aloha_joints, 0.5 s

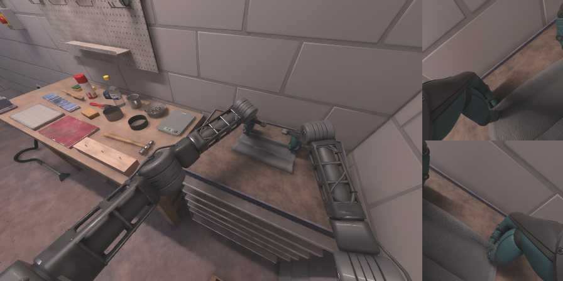R joints 66 6 -35 54 18 -77 29, 769 -135 94, 1 0 -100, 100 -10 1, 5, tips 16 41 121, 21 60 124, 4 62 124, -13 60 122. L joints 78 2 -57 36 42 -63 24, 791 72 97, 2 0 -100, -100 10 -2, 7, tips 15 -36 124, 21 -58 125, 4 -56 125, -12 -59 121. Torso joints 310. Base. Head 24 47. Camera 233 32 595, 62 28 -73, 41 -91 0
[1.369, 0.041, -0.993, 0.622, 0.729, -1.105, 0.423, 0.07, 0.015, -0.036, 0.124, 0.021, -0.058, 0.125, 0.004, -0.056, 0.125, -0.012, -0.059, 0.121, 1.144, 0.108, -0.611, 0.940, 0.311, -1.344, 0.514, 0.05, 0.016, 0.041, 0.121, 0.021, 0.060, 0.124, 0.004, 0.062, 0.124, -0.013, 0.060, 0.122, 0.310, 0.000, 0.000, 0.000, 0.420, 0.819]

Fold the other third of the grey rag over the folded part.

[1.344, 0.078, -0.997, 0.704, 0.721, -1.135, 0.453, 0.00, 0.015, -0.038, 0.124, 0.021, -0.049, 0.125, 0.004, -0.051, 0.125, -0.012, -0.051, 0.121, 1.123, 0.118, -0.612, 0.986, 0.309, -1.368, 0.525, 0.00, 0.016, 0.047, 0.119, 0.021, 0.054, 0.122, 0.004, 0.058, 0.123, -0.013, 0.058, 0.122, 0.310, 0.000, 0.000, 0.000, 0.417, 0.820]
